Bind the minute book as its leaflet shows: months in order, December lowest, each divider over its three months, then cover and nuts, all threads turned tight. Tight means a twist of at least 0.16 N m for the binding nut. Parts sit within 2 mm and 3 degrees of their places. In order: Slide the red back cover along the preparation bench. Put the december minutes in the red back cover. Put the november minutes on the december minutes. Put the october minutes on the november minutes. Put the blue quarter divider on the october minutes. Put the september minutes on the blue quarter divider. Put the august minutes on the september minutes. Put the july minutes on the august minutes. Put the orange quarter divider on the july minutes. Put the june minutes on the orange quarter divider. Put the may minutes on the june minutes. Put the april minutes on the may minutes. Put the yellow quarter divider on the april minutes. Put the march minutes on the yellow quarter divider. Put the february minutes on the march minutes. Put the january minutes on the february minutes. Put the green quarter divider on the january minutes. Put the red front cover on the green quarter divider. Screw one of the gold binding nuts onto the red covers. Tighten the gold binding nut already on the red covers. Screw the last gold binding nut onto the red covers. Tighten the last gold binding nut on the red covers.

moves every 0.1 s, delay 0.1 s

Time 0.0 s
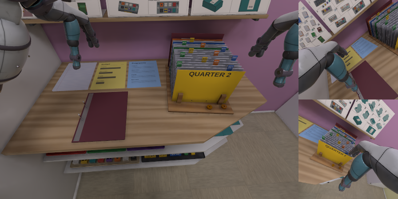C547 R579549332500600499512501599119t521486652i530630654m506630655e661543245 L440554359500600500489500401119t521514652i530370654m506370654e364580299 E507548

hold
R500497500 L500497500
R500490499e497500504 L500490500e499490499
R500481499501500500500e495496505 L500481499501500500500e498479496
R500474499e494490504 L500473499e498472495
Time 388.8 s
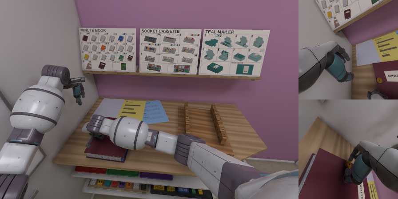C533 R411666396512593535411494545017t524531633i526583635m509555582e538617336 L389610420499600505525506403052t521478653i530406654m506406654e394599285 E474534

Rm500500508
Rm500500506
R500500500498500501500i500501500m500499506
R501500499493500504500
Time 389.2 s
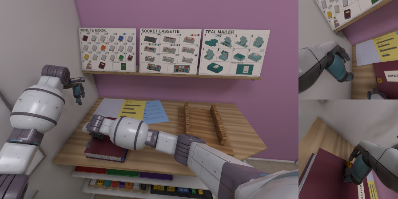C533 R411666396512593534411494545016t524533633i526583635m509555591e538617336 L389610420499600505525506403052t521478653i530406654m506406654e394599285 E474534

R501500500488500507500
R501500500485500508500
R501500501485500508500
R501501501485500508500
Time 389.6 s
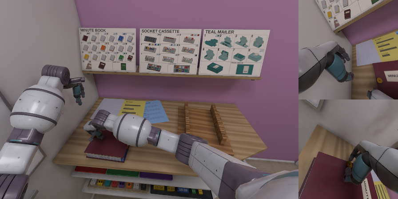C533 R411666395502599516412494547016t524533633i526584635m509554593e540617336 L389610420499600506525506403052t521478653i530406654m506406654e394599285 E474534

R501501499486500508500
R500501494491500505500
R498501487
R500500481
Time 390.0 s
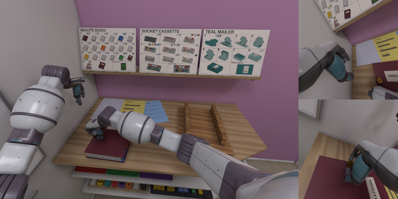C533 R410667392494600502412494547016t524533633i526584635m509554593e542618335 L389610420499600505525506403052t521478653i530406654m506406654e394599285 E474534

R503500481
R505500497
R506500514
R508499522
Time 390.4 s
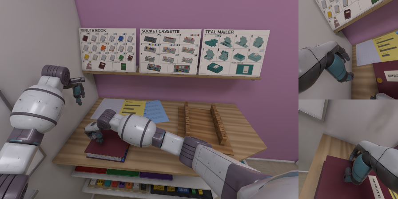C533 R412666390494600502412494547017t524533633i526585635m509554593e544619335 L389609420499600506525506403052t521478653i530406654m506406654e394599286 E474534

R512501521
R517501520i499496500
R515501518
R497501518i500494499
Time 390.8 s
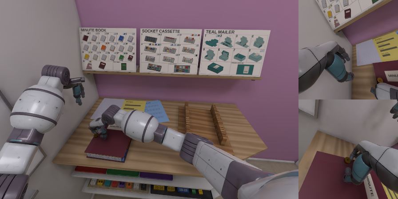C533 R417667398495600502412494547016t524533633i525584636m509554593e546617337 L389610420499600505525506403052t521478653i530406654m506406654e394599285 E474534

R478500516i500499499
R476500501e480495503
R486501485i500501500
R491500478
